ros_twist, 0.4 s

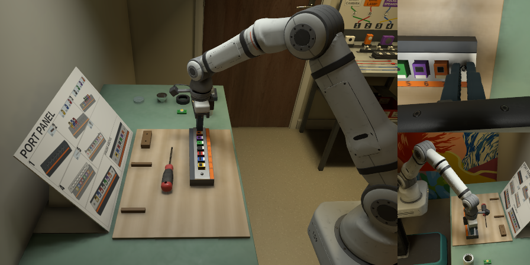R 464 -438 57, -1 0 -100, 8 -100 -1, 7. Base. Camera 529 409 674, -6 -80 -60, -100 5 3

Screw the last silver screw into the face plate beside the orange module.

twist: {linear: {x: 0.000, y: 0.000, z: 0.000}, angular: {x: 0.00, y: 0.00, z: -1.68}}
gripper: {position: 0.000}
cmd_vel: {linear: {x: 0.000, y: 0.000}, angular: {z: 0.000}}
